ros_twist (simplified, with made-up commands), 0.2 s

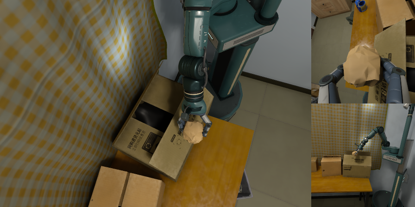R 405 459 356, 23 58 -78, 75 -62 -24, 51, tips 0 -35 122, 10 31 123, -10 31 123. Camera 534 628 1076, -6 -40 -91, -92 38 -11

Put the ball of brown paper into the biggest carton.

twist: {linear: {x: 0.100, y: -0.189, z: 0.086}, angular: {x: -0.04, y: 0.22, z: -0.22}}
gripper: {position: 0.049}
thumb: {thumb_x: 0.000, thumb_y: 0.000, thumb_z: 0.000}
index: {index_x: 0.000, index_y: 0.000, index_z: 0.000}
middle: {middle_x: 0.000, middle_y: 0.000, middle_z: 0.000}
